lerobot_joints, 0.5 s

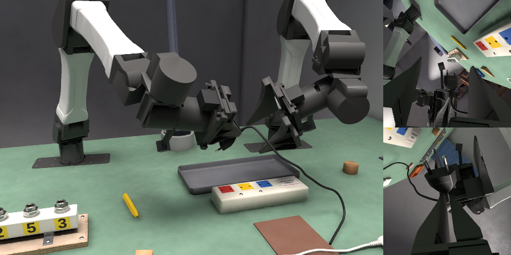R joints 29 24 96 6 19 4, 372 58 169, -23 96 -19, -79 -7 61, 7. L joints 8 12 103 75 28 -64, 307 132 133, -20 -86 -46, 83 9 -55, 75. Camera 964 -137 385, -93 17 -32, 18 98 0
{"right_j1.pos": 28.9, "right_j2.pos": 23.8, "right_j3.pos": 95.7, "right_j4.pos": 6.4, "right_j5.pos": 19.0, "right_j6.pos": 3.9, "right_grip.pos": 10, "left_j1.pos": 8.0, "left_j2.pos": 11.6, "left_j3.pos": 103.3, "left_j4.pos": 75.2, "left_j5.pos": 27.8, "left_j6.pos": -63.6, "left_grip.pos": 100}

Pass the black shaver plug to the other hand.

{"right_j1.pos": 28.9, "right_j2.pos": 23.8, "right_j3.pos": 95.6, "right_j4.pos": 6.4, "right_j5.pos": 19.0, "right_j6.pos": 3.9, "right_grip.pos": 0, "left_j1.pos": 9.0, "left_j2.pos": 12.3, "left_j3.pos": 102.5, "left_j4.pos": 74.0, "left_j5.pos": 26.5, "left_j6.pos": -62.4, "left_grip.pos": 100}
